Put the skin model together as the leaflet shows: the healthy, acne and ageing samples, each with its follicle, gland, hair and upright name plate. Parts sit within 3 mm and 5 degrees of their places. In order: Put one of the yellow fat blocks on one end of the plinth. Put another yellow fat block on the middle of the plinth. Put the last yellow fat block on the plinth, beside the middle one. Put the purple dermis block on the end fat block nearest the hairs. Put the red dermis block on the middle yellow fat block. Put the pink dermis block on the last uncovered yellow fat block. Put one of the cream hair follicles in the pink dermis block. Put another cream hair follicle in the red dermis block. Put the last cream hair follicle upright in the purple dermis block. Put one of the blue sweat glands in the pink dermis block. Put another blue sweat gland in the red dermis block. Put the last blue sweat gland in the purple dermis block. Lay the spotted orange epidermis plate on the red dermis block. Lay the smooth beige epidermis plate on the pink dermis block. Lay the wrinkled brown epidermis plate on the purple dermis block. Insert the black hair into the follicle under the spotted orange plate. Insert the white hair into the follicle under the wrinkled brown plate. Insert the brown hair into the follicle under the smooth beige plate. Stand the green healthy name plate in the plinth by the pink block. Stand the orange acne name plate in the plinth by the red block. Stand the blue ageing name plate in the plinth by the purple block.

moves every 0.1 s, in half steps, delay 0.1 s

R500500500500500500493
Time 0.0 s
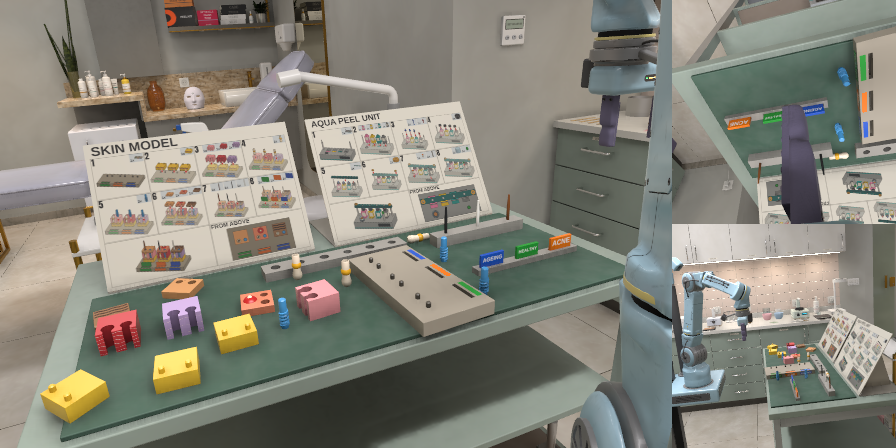C519 R586531400500600500406500467072e555465326

R490494498500498500500
R474486495500496500500
R447492488500494500500
R423508484500492500500
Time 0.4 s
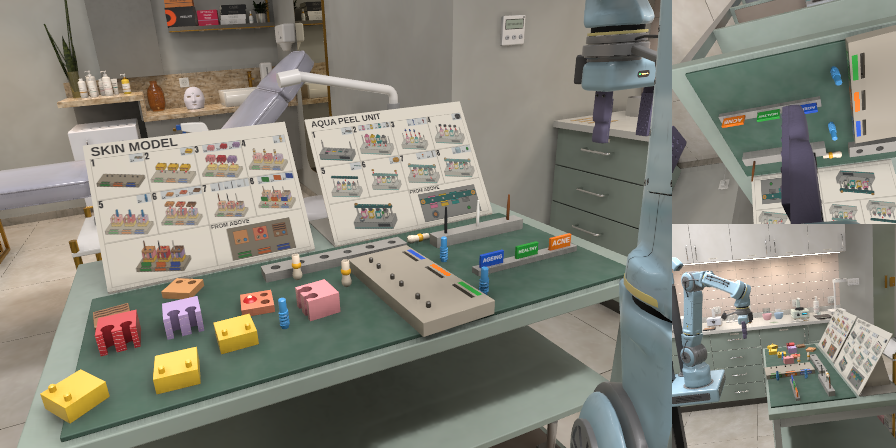C519 R580530399500600500406500465065e554464323

R405522482500490500500
R397530481500488500500
R395532479500488500500
R393534479500488500500
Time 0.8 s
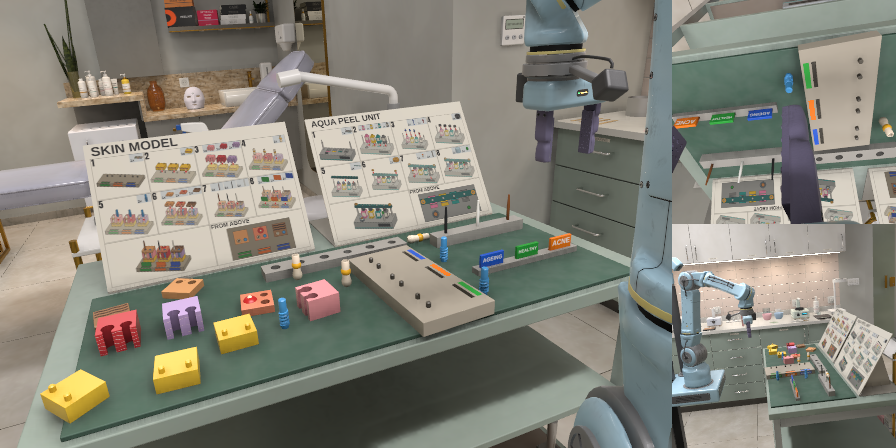C519 R558536395500600500410501457065e550463316

R393534479500488500500
R391534479500488500500
R393534479500488502500
R391534479500488502500
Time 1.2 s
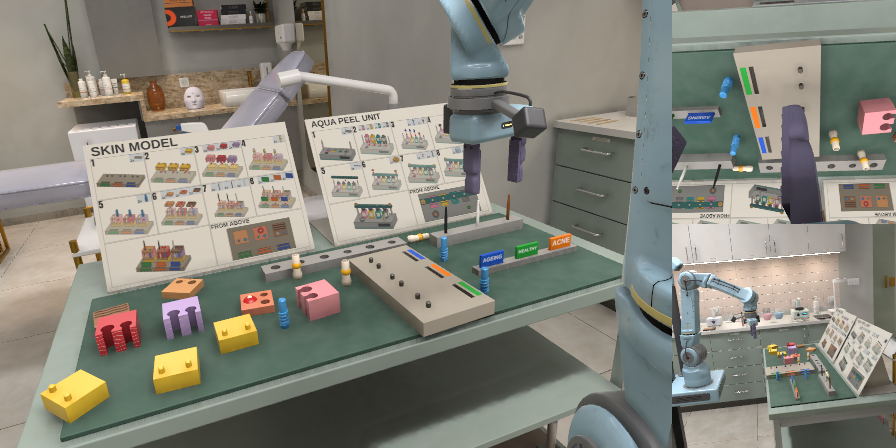C519 R534543391500600501414500449065e547463315

R393534479500488500500
R391534479500488500500
R393534479500490500500
R393534479500488500500
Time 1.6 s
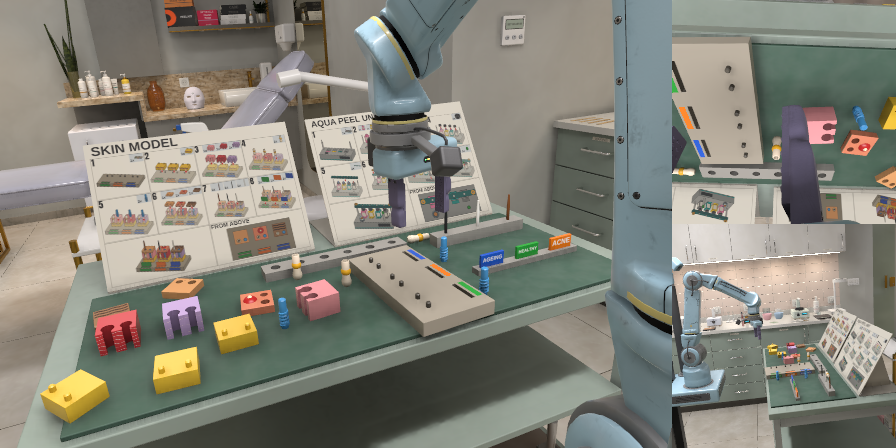C519 R510551386501600500419501442065e543464320

R393534481500488502500
R393534481500488502500
R391534479500488500500
R393532479500488500500
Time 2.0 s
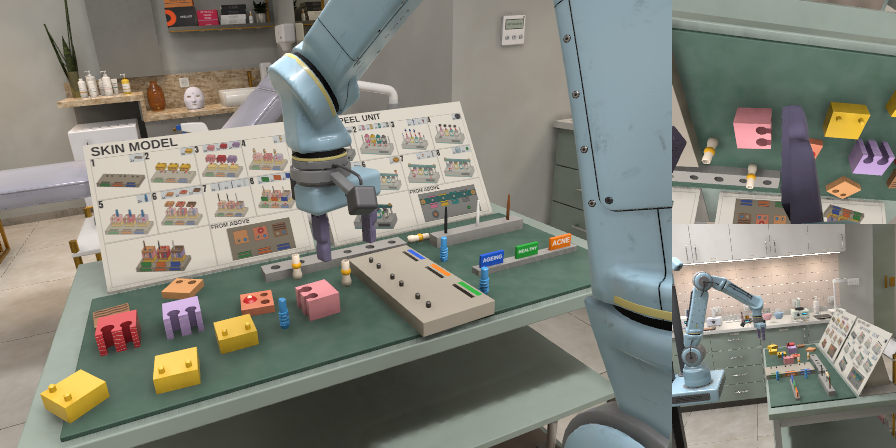C519 R487558382501600500425501434065e535466330

R393532479500488502500
R393534479500488502500
R393534479500488500500
R393534479500488500500
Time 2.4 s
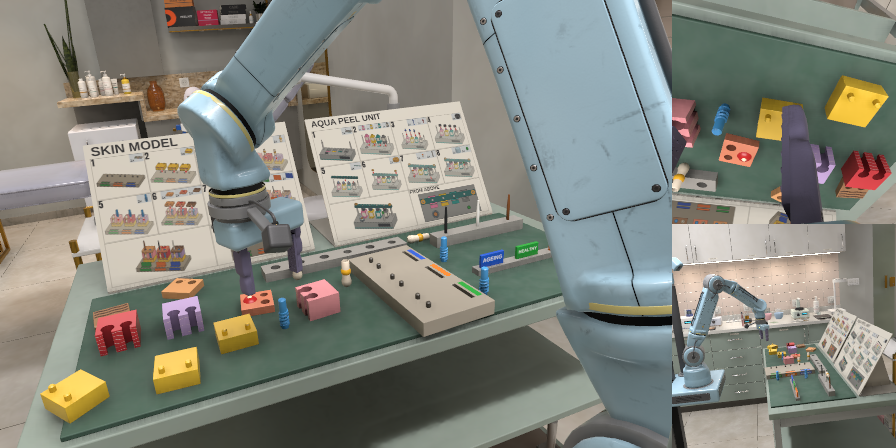C519 R463565378500600500431500428065e522472340

R393534481500488502500
R393534481500488502500
R391534479500488502500
R393534479500490500500
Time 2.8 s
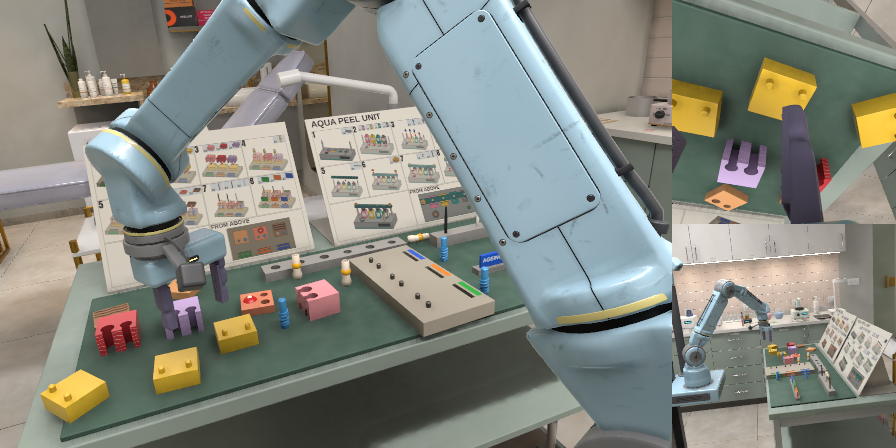C519 R439573373500600500438500422065e506482346

R393534481500490500500
R391534481500488502500
R401532481500488502500
R411534482500490500500
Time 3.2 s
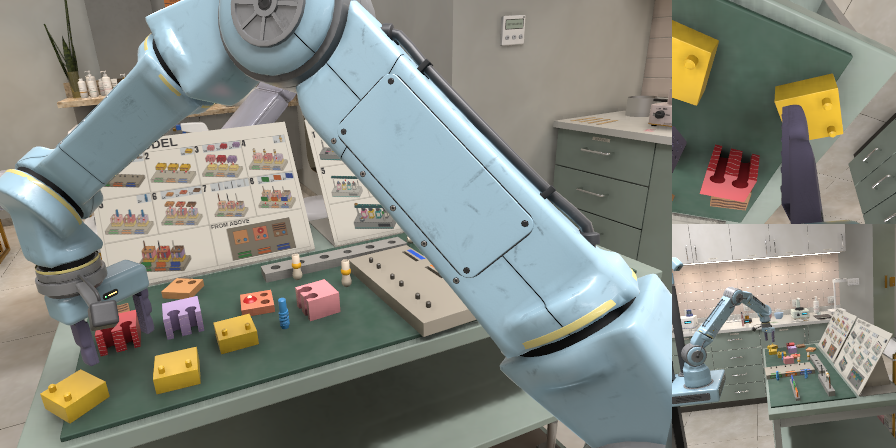C519 R416580369500600500445500417065e488495349

R431534487500494500500
R456532492
R478522497
hold
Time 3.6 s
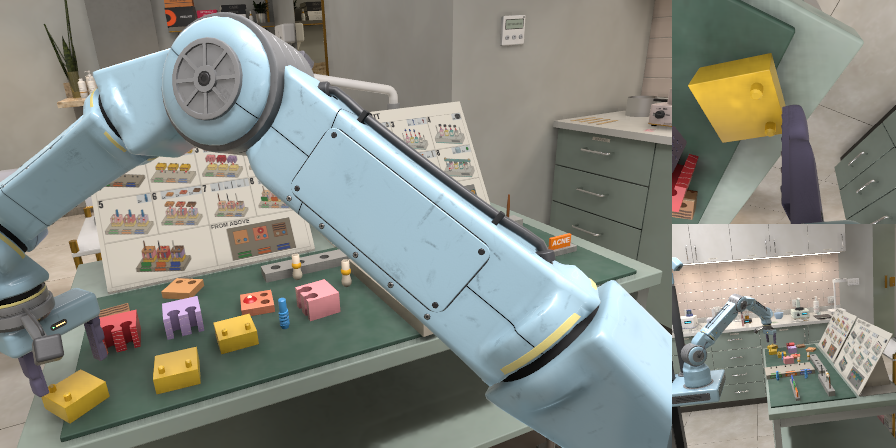C519 R406587367500600500447500415065e479504348

hold
hold
hold
R498512504502500502500
R496526510
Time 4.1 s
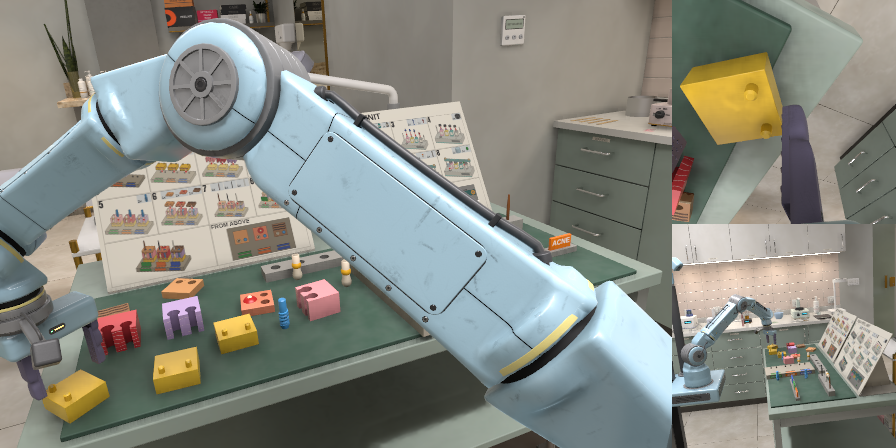C519 R405587367500600500447500415065e478505348

R496534508e493520516
R500534504
R502528502
R502520502
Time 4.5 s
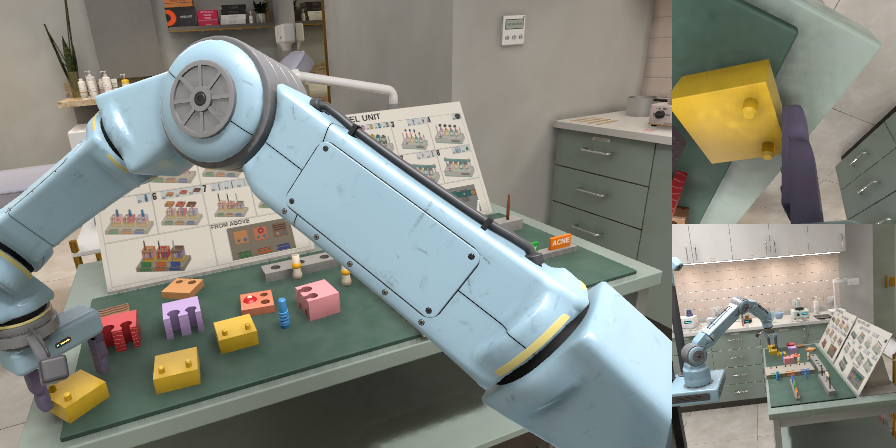C519 R405594369499600501447500415065e477508351

R502510502
hold
hold
R500498500500500500480
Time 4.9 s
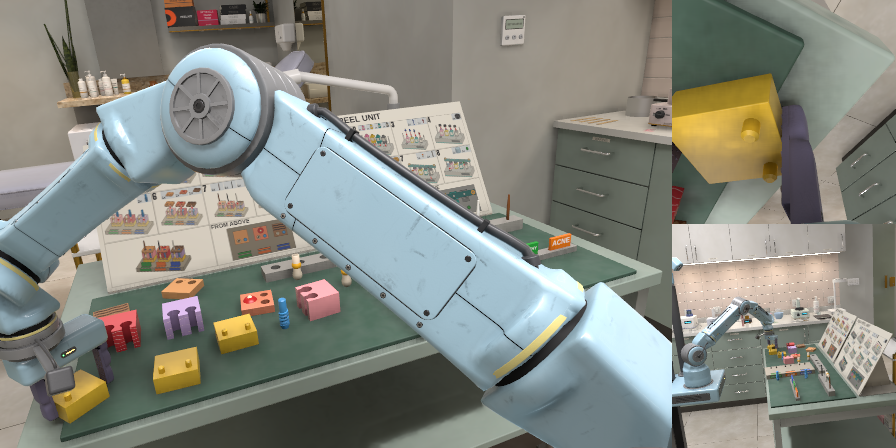C519 R405596369499600501447500415065e477509351

hold
hold
hold
hold
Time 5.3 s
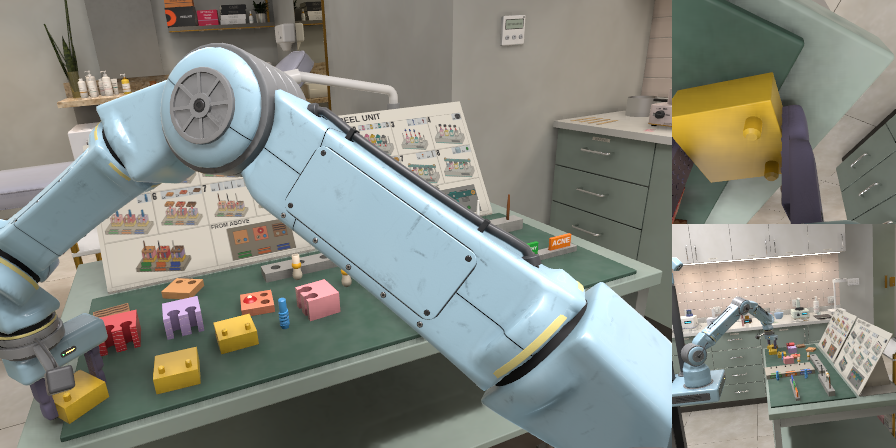C519 R405596369499600501447500415053e477509351

hold
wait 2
R502480502
R508458504500504500500
R537448514500508500500
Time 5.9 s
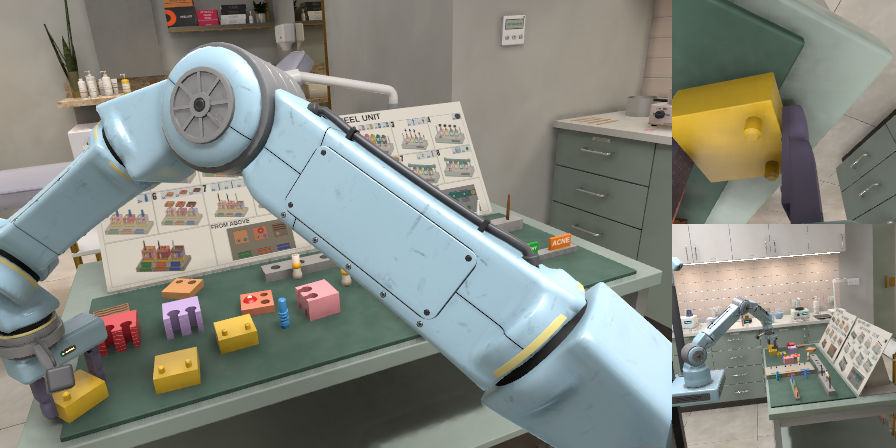C519 R406593369499600501447500415053e479506351

R569454525500512500500
R594468536500516500500
R604484537500516500500
R610494539500516498500
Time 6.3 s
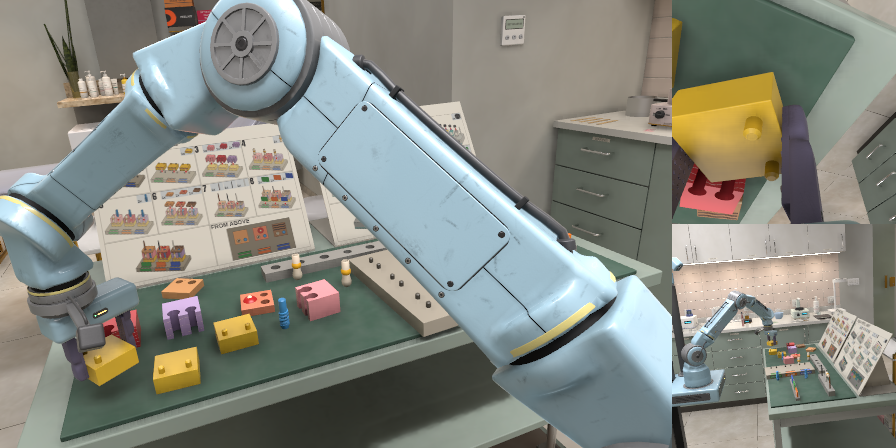C519 R421585375499600501439500421053e493493352

R610496539500516498500
R608498539500516500500
R610498541500516500500
R610496541500516500500
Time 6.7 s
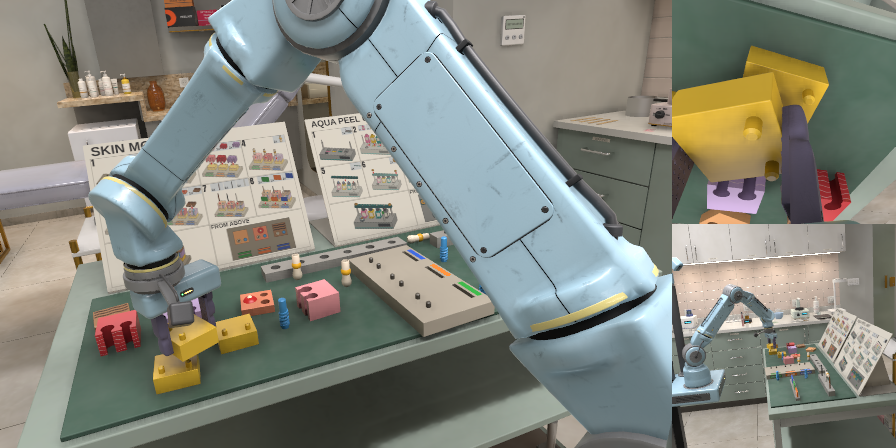C519 R446584383499600501429500429053e508484353

R608496541500516498500
R608498539500516498500
R608498539500516500500
R610498539500516500500
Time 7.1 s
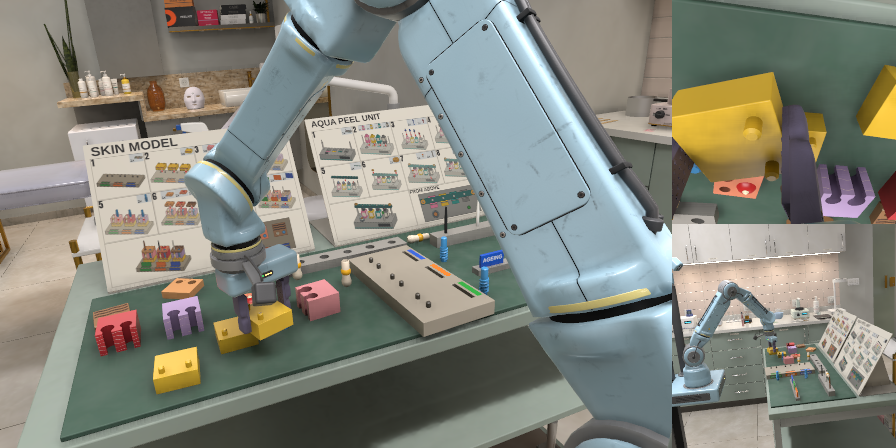C519 R470584392499600501421500438053e521479353

R608498541500516500500
R606498541500516500500
R610496541500516498500
R610498539500516498500e556494505
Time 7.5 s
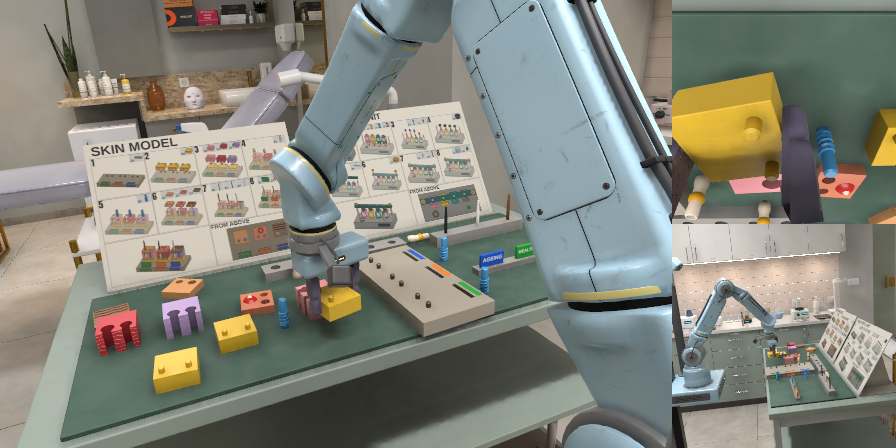C519 R494583401499600501414500448053e532476353

R608498539500516500500e556496507
R598500535500514500500
R586506530500512500500
R563514523500508500500
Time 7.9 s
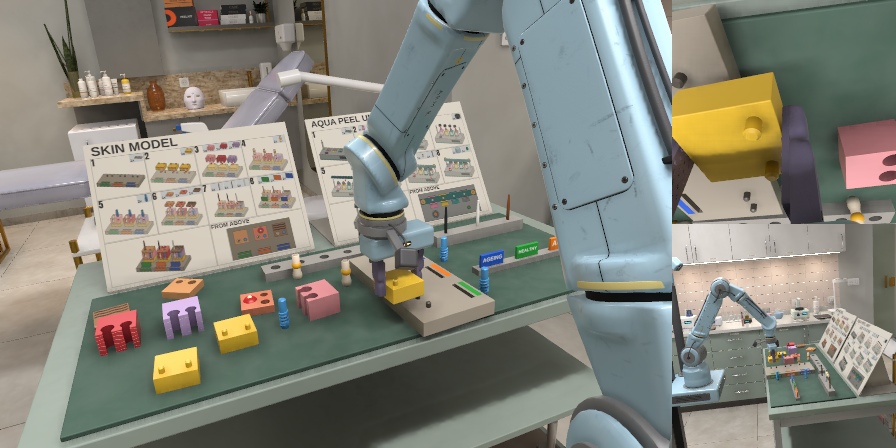C519 R516583408499600501409500458053e543476355

R539518514
R516512507
hold
R500500500
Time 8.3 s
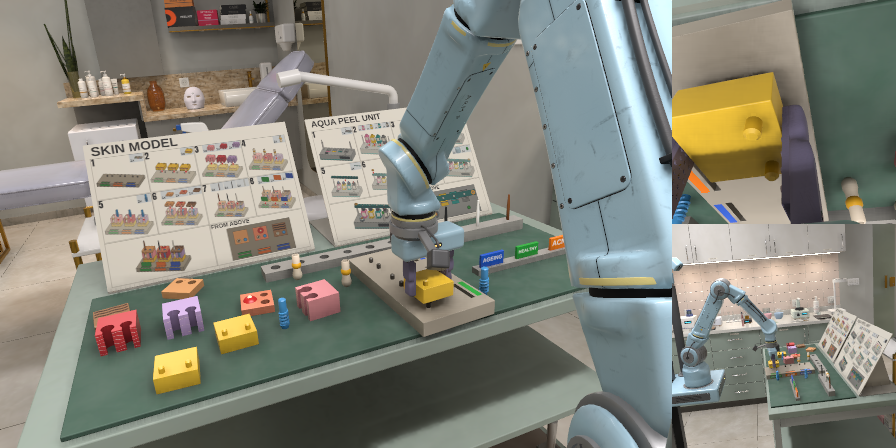C519 R524586411499600501408500461053e545477357

hold
hold
R500502498
R500504498500500498500
R500506500
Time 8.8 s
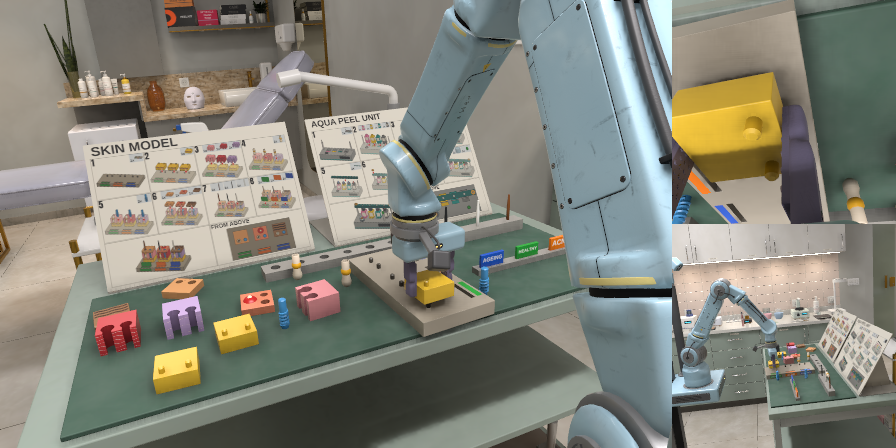C519 R524587411500600501408500461053e545477357

R498508500
R500510500
R500510500
R500510500
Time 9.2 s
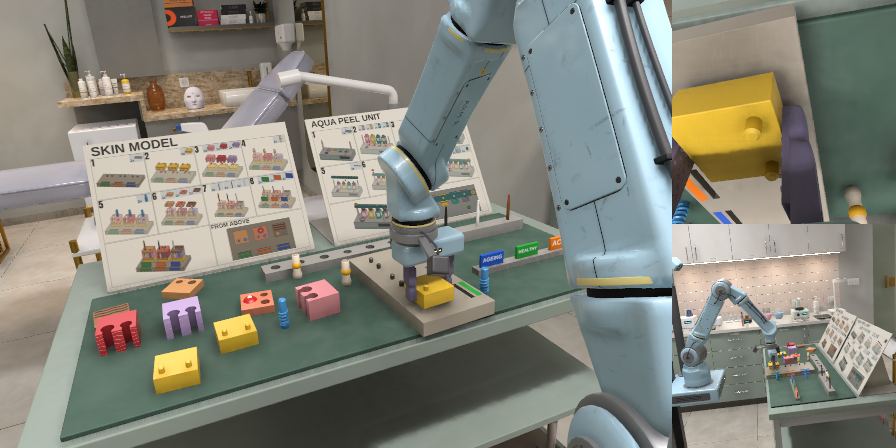C519 R524589411500600501408501461053e544478358

R500510500
R500506500
hold
hold
R500502500498500500510
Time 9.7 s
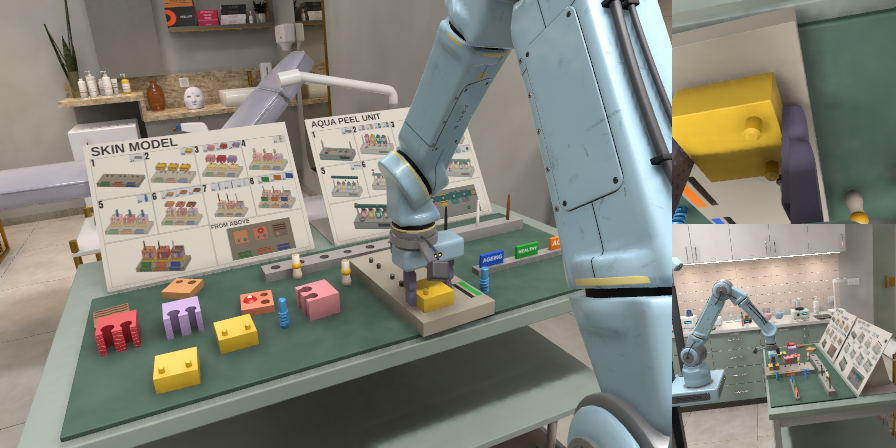C519 R524590411500600501408501461053e544478359

R500502500498500500507
hold
hold
R498498500
R496498498
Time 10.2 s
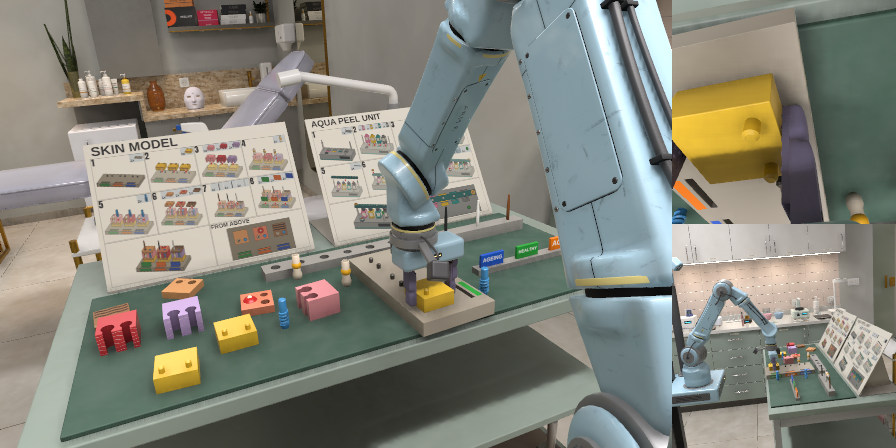C519 R524590411500600500408500461060e544478360

R496486498
R498468500
R500446500
R502426500
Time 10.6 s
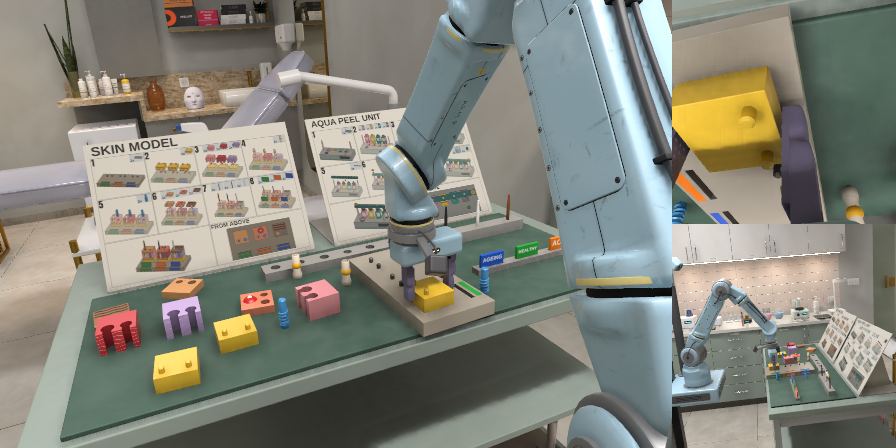C519 R523585411500600500408500461060e544476355

R482426497500486500500
R449446488500462500500
R417476484500442500500
R401502479500432500500
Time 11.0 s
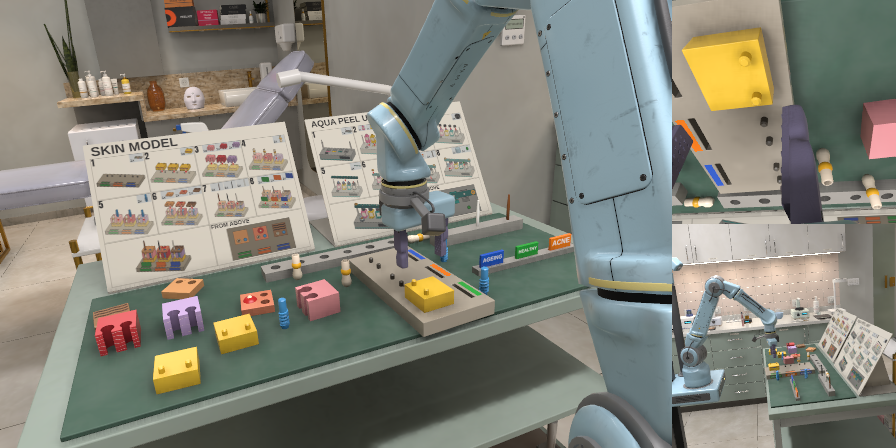C519 R516572409500600501417500444060e543473349

R397520479500430500505
R395524479500430500500
R395524479500430500500
R397524479500432500500
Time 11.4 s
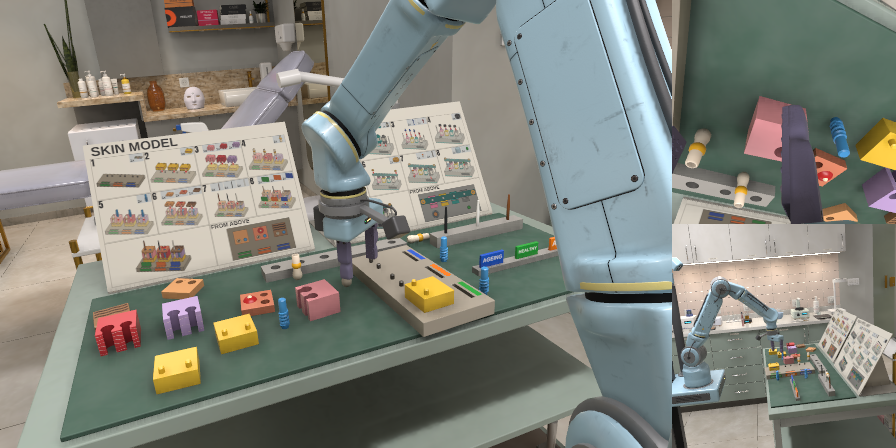C519 R493576405500600501457501410065e535477355

R397524477500432500500
R397524477500430500500
R403524479500436502500
R415526482500444502500
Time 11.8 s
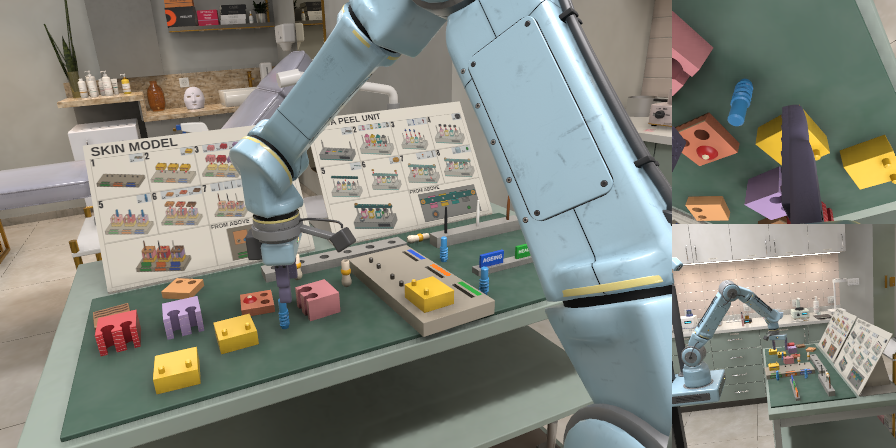C519 R470581400500600501508501400065e525484363

R435526487500456500500
R456528492500472500500
R478522497500488500500
hold
